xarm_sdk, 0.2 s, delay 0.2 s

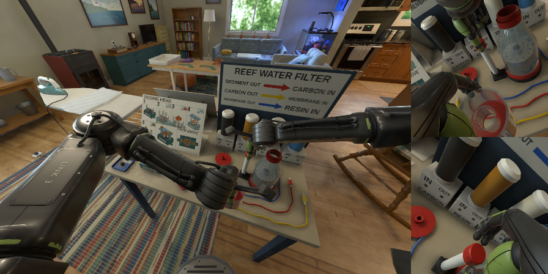R 497 -201 177, 0 0 -100, 94 -33 1, 40, tips 15 19 124, 23 74 125, 6 74 125, -10 40 66, -21 39 60. L 327 -101 179, -3 -16 -99, -97 24 -1, 84, tips 15 1 124, 24 -98 126, 5 -98 125, -10 -43 56, -22 -42 51. Base. Head 0 42. Camera 96 -13 628, 75 0 -66, 0 -100 -1
right.set_servo_cartesian([497.2, -200.9, 176.9, 179.7, 0.0, 70.7])
right.set_gripper_position(351)
right.move_thumb(15.0, 19.5, 124.2)
right.move_index(23.4, 74.4, 125.5)
right.move_middle(5.9, 74.0, 124.7)
right.move_ring(-9.7, 39.9, 66.0)
right.move_little(-21.2, 38.8, 59.6)
left.set_servo_cartesian([327.1, -101.1, 178.6, -179.4, -9.4, -104.2])
left.set_gripper_position(745)
left.move_thumb(15.3, 1.2, 124.3)
left.move_index(23.9, -98.2, 125.9)
left.move_middle(5.4, -97.8, 125.3)
left.move_ring(-9.9, -42.5, 56.0)
left.move_little(-21.8, -42.1, 50.8)
base.move(0.0, 0.0, 0.0)
head.move(-0.1, 42.0)

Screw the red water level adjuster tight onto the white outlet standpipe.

right.set_servo_cartesian([496.5, -201.0, 177.2, 179.6, -0.1, 81.5])
right.move_thumb(14.9, 19.6, 124.2)
right.move_index(23.3, 74.3, 125.5)
right.move_ring(-9.8, 39.9, 65.8)
right.move_little(-21.4, 39.3, 59.2)
left.set_servo_cartesian([327.1, -101.0, 179.0, -179.4, -9.5, -104.2])
left.set_gripper_position(611)
left.move_thumb(16.2, -14.0, 125.3)
left.move_index(23.5, -90.0, 127.4)
left.move_middle(5.2, -91.9, 125.3)
left.move_ring(-10.4, -42.0, 56.5)
left.move_little(-21.3, -41.7, 51.0)
